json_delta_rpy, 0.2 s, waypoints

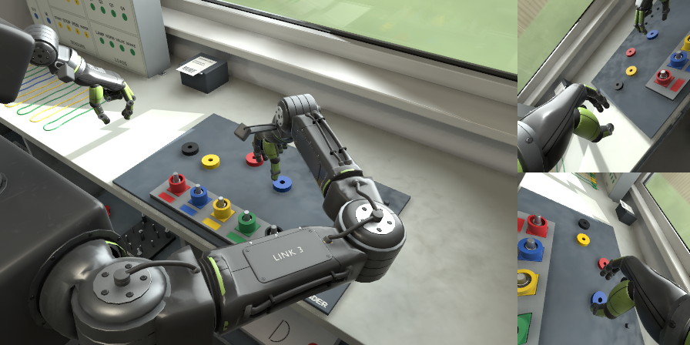R 542 -30 84, -1 0 -100, 52 86 -1, 58, tips 15 10 124, 24 83 126, 7 83 126, -10 40 66, -22 40 59. L 408 320 158, -1 0 -100, -94 34 1, 31, tips 15 -24 124, 24 -70 125, 6 -70 125, -10 -40 66, -21 -39 60. Base. Camera -62 -485 709, 59 48 -65, 61 -79 -2

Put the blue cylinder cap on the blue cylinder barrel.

{"right": {"position": {"x": 22.5, "y": -15.7, "z": -20.3}, "rotation": {"roll": 0.1, "pitch": -0.1, "yaw": 4.6}, "grip": 0.61, "thumb": {"thumb_x": 0.0, "thumb_y": -0.6, "thumb_z": -0.2}, "index": {"index_x": 0.4, "index_y": -0.3, "index_z": -0.6}, "middle": {"middle_x": 0.0, "middle_y": -0.4, "middle_z": -0.5}, "ring": {"ring_x": 0.0, "ring_y": 0.1, "ring_z": 0.3}, "little": {"little_x": 0.2, "little_y": 0.0, "little_z": 0.0}}, "left": {"position": {"x": 0.2, "y": -0.1, "z": 0.0}, "thumb": {"thumb_x": 0.0, "thumb_y": 0.4, "thumb_z": 0.0}, "middle": {"middle_x": 0.0, "middle_y": 0.1, "middle_z": 0.0}, "ring": {"ring_x": 0.0, "ring_y": -0.1, "ring_z": 0.1}, "little": {"little_x": 0.4, "little_y": -0.5, "little_z": -0.4}}, "base": {"forward": 0.1, "left": -0.1, "turn_left": 0.0}}
